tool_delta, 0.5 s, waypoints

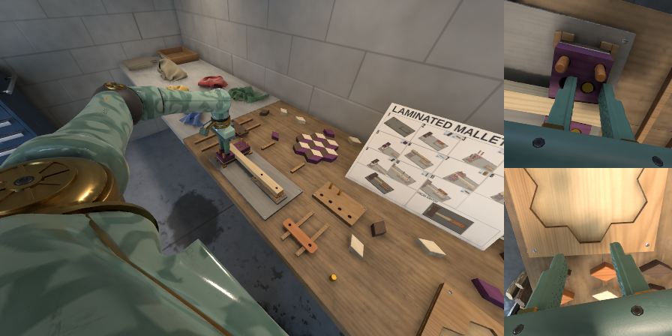R 518 407 -125, 0 100 0, 67 0 74, 48. L -114 488 582, -1 100 2, -62 -2 78, 26. Base. Camera 554, 0 72 69, 100 0 0

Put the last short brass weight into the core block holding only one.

R500500500 L500500469500500500499 B500500500
